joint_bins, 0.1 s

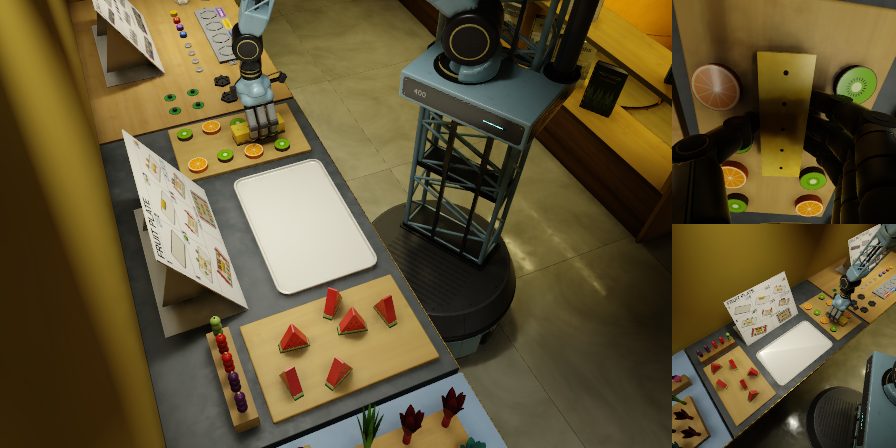R joints 68 44 9 118 -19 20 -108, 333 -495 50, 0 0 -100, 45 89 0, 49, tips 0 -39 176, 30 34 178, 0 34 178, -30 34 178. Torso joints 576. Base. Camera 1249 510 1129, -52 -41 -75, -61 79 0

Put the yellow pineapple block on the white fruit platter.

128 128 128 128 128 128 128 54 128 132 127 128 128 128 128 128 128 128 125 127 128 128 128 128
